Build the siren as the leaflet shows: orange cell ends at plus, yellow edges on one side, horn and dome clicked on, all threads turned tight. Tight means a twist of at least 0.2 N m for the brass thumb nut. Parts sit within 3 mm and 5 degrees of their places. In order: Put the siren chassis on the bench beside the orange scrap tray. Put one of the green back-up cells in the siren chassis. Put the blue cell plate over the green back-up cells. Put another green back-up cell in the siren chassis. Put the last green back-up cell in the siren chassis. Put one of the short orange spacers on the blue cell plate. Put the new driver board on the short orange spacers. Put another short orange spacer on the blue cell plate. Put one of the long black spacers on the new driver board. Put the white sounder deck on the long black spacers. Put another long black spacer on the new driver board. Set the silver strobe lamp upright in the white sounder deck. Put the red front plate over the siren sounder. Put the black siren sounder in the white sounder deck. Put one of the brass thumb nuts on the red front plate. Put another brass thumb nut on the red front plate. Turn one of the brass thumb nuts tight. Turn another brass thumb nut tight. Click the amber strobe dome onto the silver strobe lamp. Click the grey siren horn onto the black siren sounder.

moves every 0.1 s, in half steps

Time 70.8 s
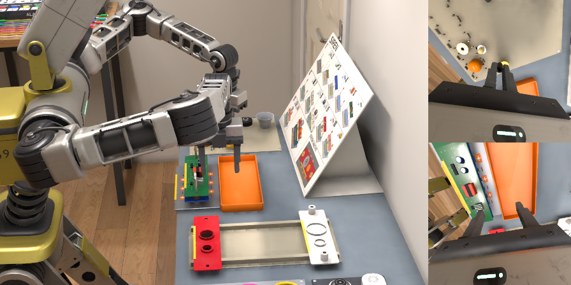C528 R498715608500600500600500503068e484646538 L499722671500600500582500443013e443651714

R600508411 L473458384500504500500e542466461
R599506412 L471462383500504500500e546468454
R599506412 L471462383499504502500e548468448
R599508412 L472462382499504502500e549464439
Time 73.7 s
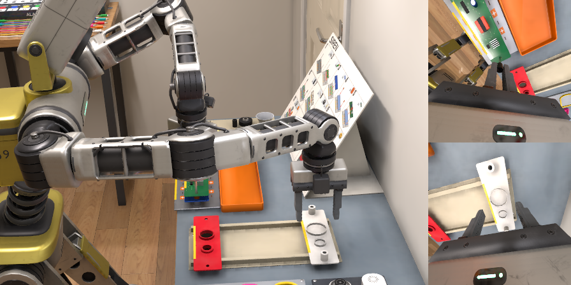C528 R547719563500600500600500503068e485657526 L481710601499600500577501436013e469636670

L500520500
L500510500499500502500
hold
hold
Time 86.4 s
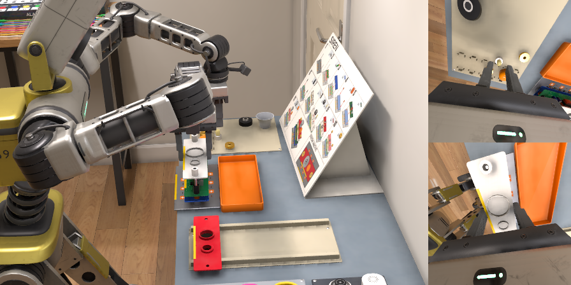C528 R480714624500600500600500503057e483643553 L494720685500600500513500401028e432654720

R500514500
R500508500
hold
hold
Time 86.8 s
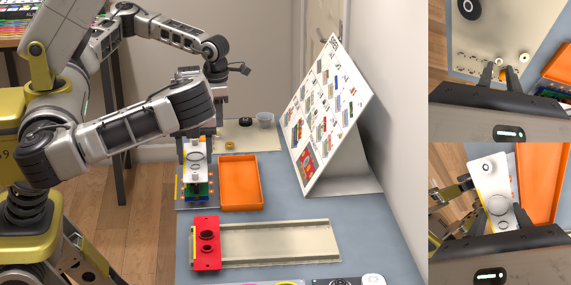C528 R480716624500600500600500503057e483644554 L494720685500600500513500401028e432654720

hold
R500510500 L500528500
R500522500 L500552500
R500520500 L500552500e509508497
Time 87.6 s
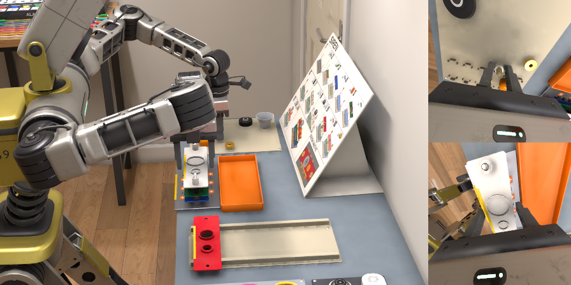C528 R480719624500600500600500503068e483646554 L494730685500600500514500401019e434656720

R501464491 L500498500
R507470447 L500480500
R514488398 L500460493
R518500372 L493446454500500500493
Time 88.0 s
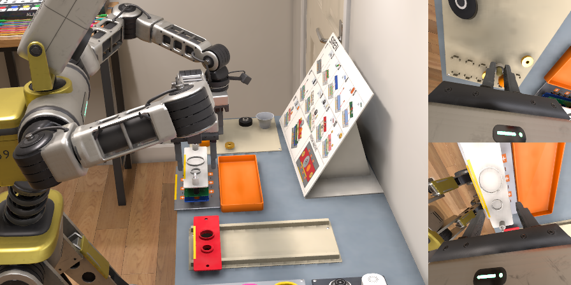C528 R482714609500600500600500503068e483642542 L494725684500600500514500401019e433655720

R517504369e488494373 L485442415500500500504
R517508369e476498372 L482446391
R515512368e466510373 L481452383
R515516372e457516379 L479454379
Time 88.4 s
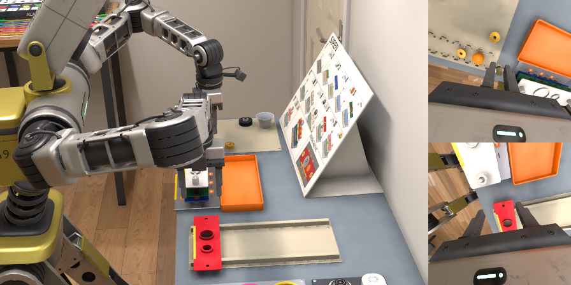C528 R485716581500600500600500503068e478643515 L490714660500600500514500401019e441649715

R515516379e449518390 L479454379
R512514404e454516415 L479462379
R509510431 L479474379
R505506460 L480486380e563468419
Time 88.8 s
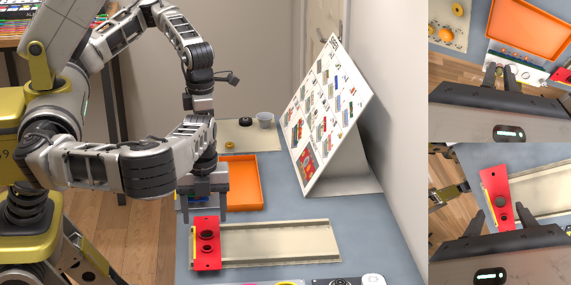C528 R486718563500600500600500503068e468646496 L485707634500600500514500401019e454641701

R505504479 L481498386
R501502491 L484502407
L489502434
L494500462
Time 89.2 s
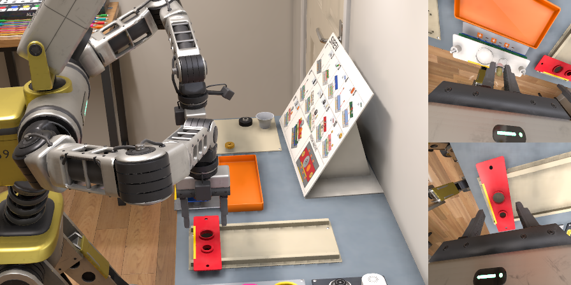C528 R487719561500600500600500503068e467647494 L481707616500600500514500401019e464637686

L497502479
L498506492
L499510497
L500510500
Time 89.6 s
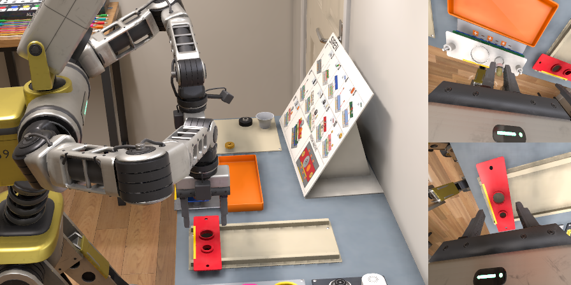C528 R487719561500600500600500503068e467647494 L481708615500600499514500401019e465638683

L500508500
hold
hold
hold
L502510501
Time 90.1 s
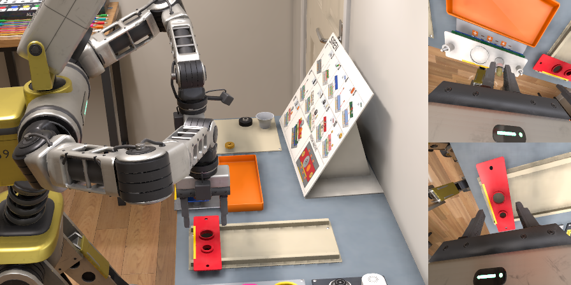C528 R487719561500600500600500503068e467647494 L481709615500600499514499401019e465638683

L502522501503500499500
L499530502
L500530500
L500520500
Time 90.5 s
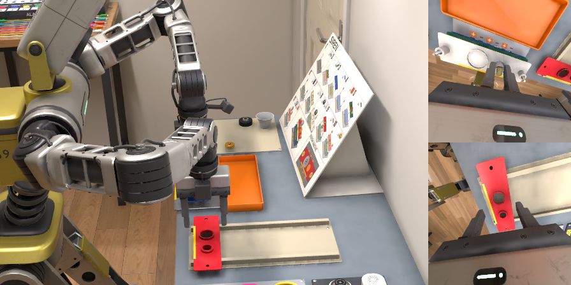C528 R487719561500600500600500503068e467647494 L481715615500600501513501401019e467641682

L500510500
Le498496499
hold
hold
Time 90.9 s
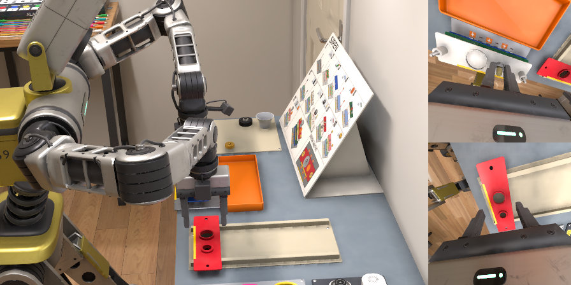C528 R487719561500600500600500503068e467647494 L481716615500600501514501401019e467641682

hold
R502520501 L500500500500500500510
R502538501 L500492500
R500546500 L500456500
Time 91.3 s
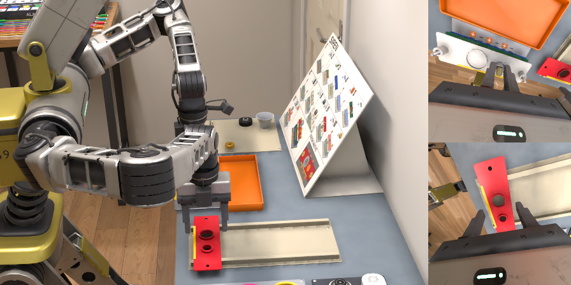C528 R487724561500600500600500503068e468649494 L481714615500600501513501401019e467641682

R501542498 L504422508
R500530500 L518442548500498500500
R500520500 L531486594500494500500e458504573
R501510503 L538514618499492502500e451520583
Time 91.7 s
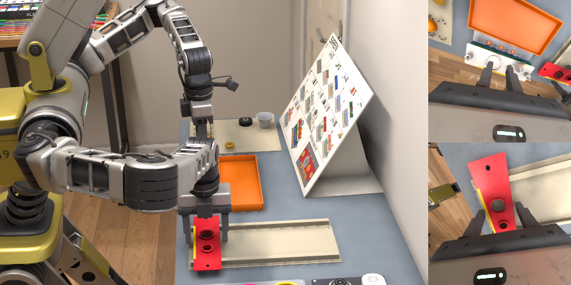C528 R487730561500600500600500503068e469652495 L486705628500600500516500401029e460638691

R502504501500500500482 L538522618500492500519e451528575
R501502498 L537524615500492500500e452532567
R500498500 L539524616500492500500e454532556
R500478500 L539526616500492500500e456528547
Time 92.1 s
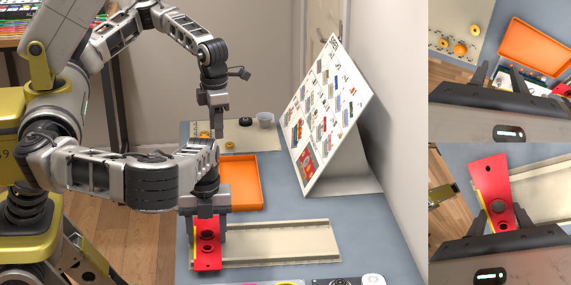C528 R487730561500600500600500503057e469653495 L494710653500600499522499402048e450644706

R500456500 L539526616503492499500e462526537
R500454500 L539524616501494498500e467524531
R498468499 L537524615500494500500e470522526
R500480500 L539526616500492500500e482520516
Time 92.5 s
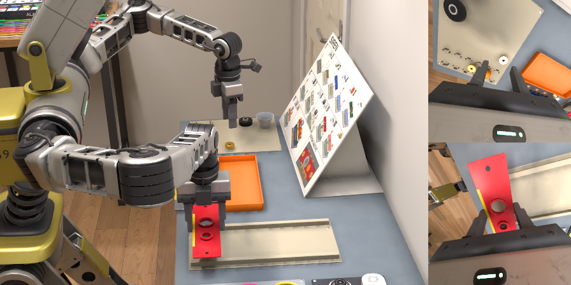C528 R487722561500600500600500503057e467649494 L503716677499600499527499404048e442649714

R500486500 L540524615501492498500
L538522611501492498500
L534522603501494498500
L528516580500494500500
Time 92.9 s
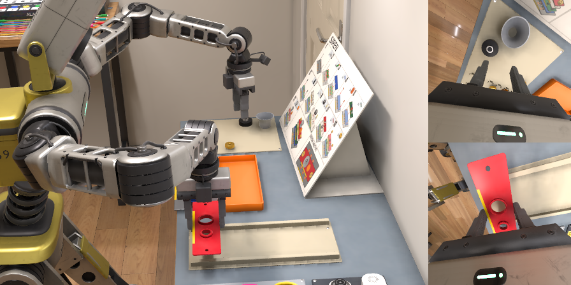C528 R487720561500600500600500503057e467648494 L511721700500600499532499405048e441654715

L520510555
L513506531
L506504516
L503502507
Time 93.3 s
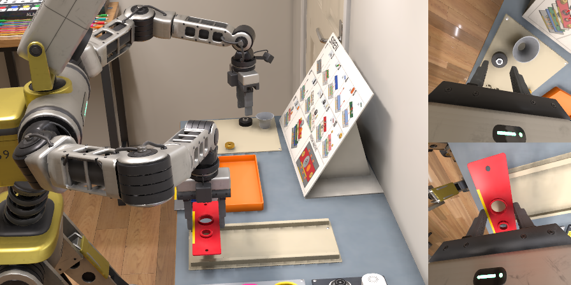C528 R487720561500600500600500503057e467648494 L513722707500600499533499406048e443655715

L502500501501498498500
hold
hold
L502522501
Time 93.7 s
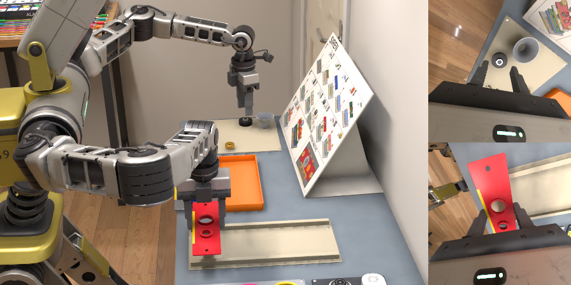C528 R487720561500600500600500503057e467648494 L513722707500600499534499406048e442655715

L502544501
L500544500
L500528500
L500514500
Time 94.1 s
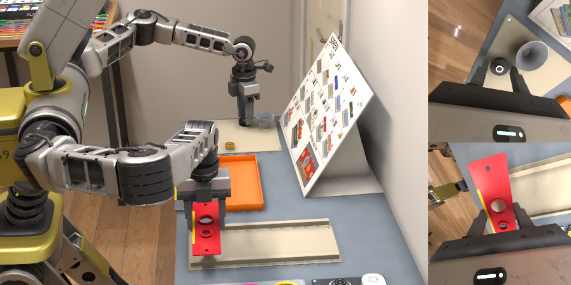C528 R487720561500600500600500503057e467648494 L513730707500600500534499406048e444658714

L500506500500500500485
hold
hold
hold
L498496496
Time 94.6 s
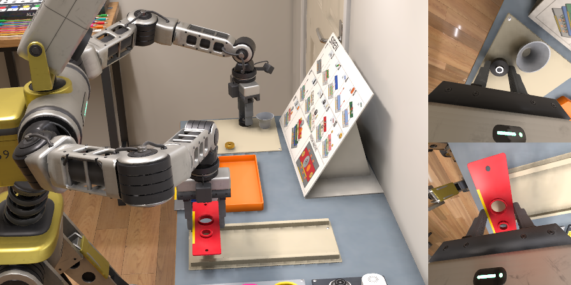C528 R487720561500600500600500503057e467648494 L513730707500600500534500406039e444659714

L491478477
L483458454500496500500e487476505
L470452426500494500500e484470506
L459456404499492502500e485472504
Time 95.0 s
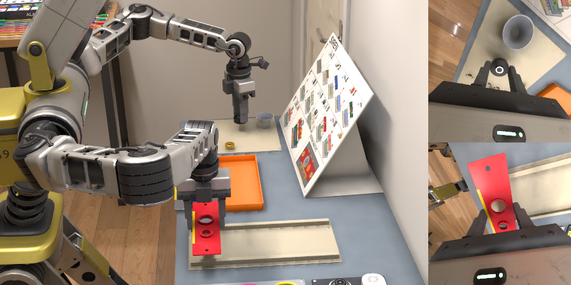C528 R487720561500600500600500503057e467648494 L508722695500600500537500407039e441655715

L457460393499492502500
L458462391500492500500
L456462390500492500500
L456460390499492502500
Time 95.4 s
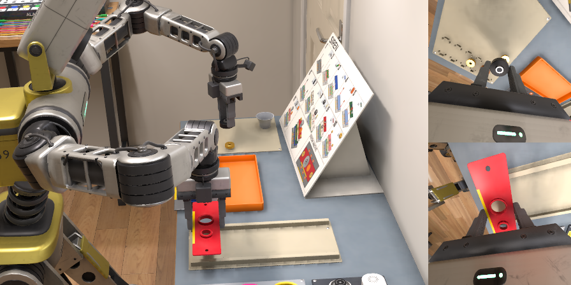C528 R487720561500600500600500503057e467648494 L499714672501600500542500409039e441650715

L455460392499492502500e524466475
L457462393499492502500
L458464391500492500500
L456468390499492502500
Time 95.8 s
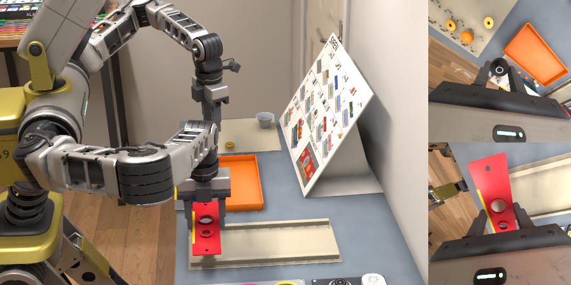C528 R487720561500600500600500503057e467648494 L489706649500600501548500412039e447643708

L457482393497492501500e541468451
L460496402498492499500
L470506424500494500500
L478508446499496502500
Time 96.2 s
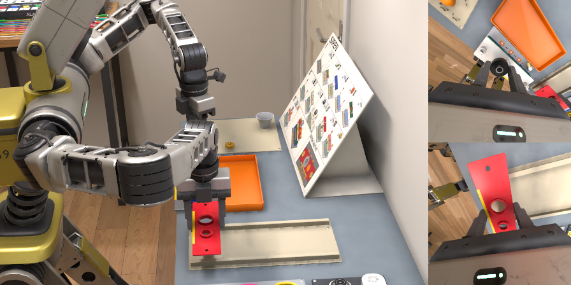C528 R487720561500600500600500503057e467648494 L481705630500600500552500414039e455637697

L487506469
L494506484
L498508492
L501510498
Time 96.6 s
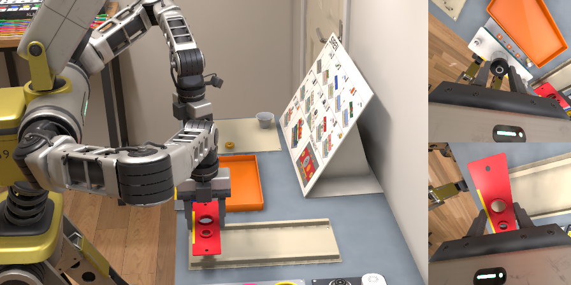C528 R487720561500600500600500503057e467648494 L480707627500600500552500415039e458637694

L500510500
L499506502
hold
L502502501
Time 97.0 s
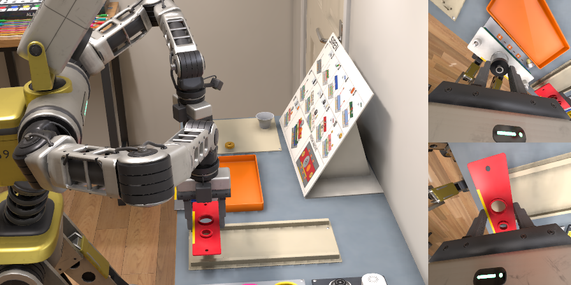C528 R487720561500600500600500503057e467648494 L480708627500600500552500415039e458638694

hold
L500500500
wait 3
L500498500
hold
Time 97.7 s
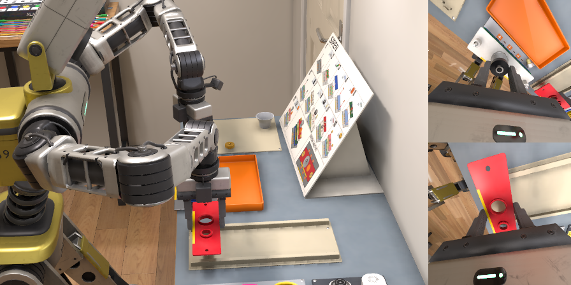C528 R487720561500600500600500503057e467648494 L480708627500600500552500415039e458638694

hold
hold
L500512500
L499522502502498501500
L499526502
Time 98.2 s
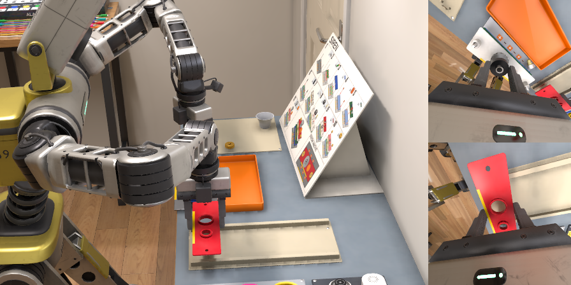C528 R487720561500600500600500503057e467648494 L480710627499600500553501415039e459639694

L500524500
L500522500
L500518500e503502495
L500512500
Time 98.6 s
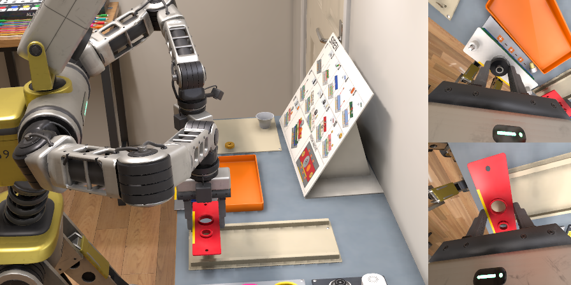C528 R487720561500600500600500503057e467648494 L480715627499600500553501415039e460641693

L500506500
hold
hold
L500502500500500500510
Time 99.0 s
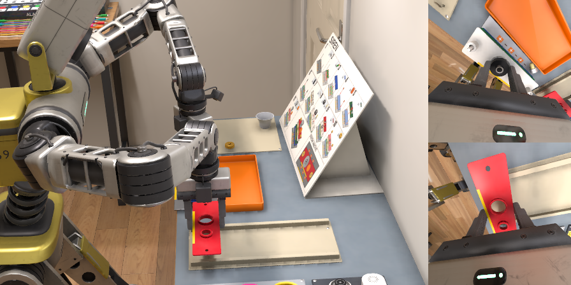C528 R487720561500600500600500503057e467648494 L480715627499600500553500415039e460641693

L500502500500500500509
hold
hold
L500482500
